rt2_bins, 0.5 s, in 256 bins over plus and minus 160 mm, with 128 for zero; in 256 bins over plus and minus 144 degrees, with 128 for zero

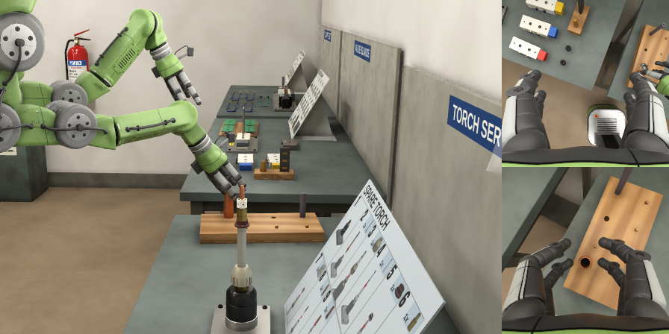R 602 14 888, 56 9 -82, 17 -99 0, 40, tips 18 -28 147, 18 28 147, -18 28 147, -18 -28 147. L 535 274 1095, 46 0 -89, 0 -100 0, 126, tips 18 74 147, 18 -74 147, -18 -74 147, -18 74 147. Base. Camera 177 -1447 1363, 30 92 -26, 95 -31 1

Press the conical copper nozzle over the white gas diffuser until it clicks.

0 129 128 109 128 128 128 174 128 128 128 128 128 128 128 128 128 128 128 128 128 128 128 128 128 128 0 128 128 128 128 128 128 128 128 128 128 128 128 128 128 128
